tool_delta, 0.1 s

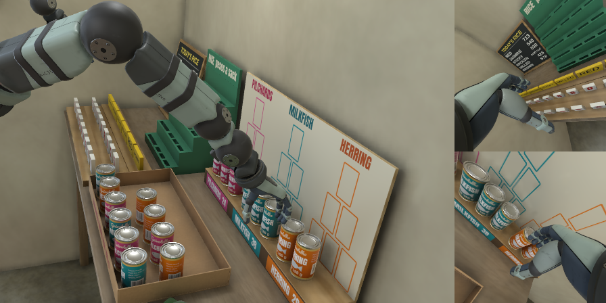R 134 501 769, 0 100 0, 93 0 37, 64, tips 13 1 105, 18 77 105, 3 78 106, -10 78 103. L -437 361 1343, 0 100 0, -61 0 -79, 81, tips 13 10 103, 18 -89 104, 3 -89 105, -11 -90 102. Base. Camera 669, 5 42 91, 99 -11 0

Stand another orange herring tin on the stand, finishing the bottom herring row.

R508449508501501534501t500499500i500500500m500501500r500500500 L500499500500500500500 B500500500
